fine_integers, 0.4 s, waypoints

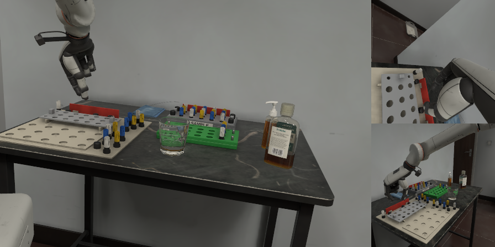R 860 -133 843, 9 -28 -96, 94 35 -1, 21, tips 22 37 177, 22 96 178, 9 62 105, -14 57 94, -30 56 84. Base. Camera -288 -203 1078, 93 -24 -27, -22 -97 9
85957,-13308,84312,16474,23792,-2620,2079,2172,3688,17679,2176,9642,17809,913,6152,10545,-1374,5699,9390,-3002,5581,8448,0,0,0

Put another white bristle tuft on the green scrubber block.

90343,-6022,83412,16554,23671,-2586,2088,2158,3666,17681,2155,9669,17797,904,6170,10576,-1380,5699,9403,-3055,5597,8410,-1,0,0
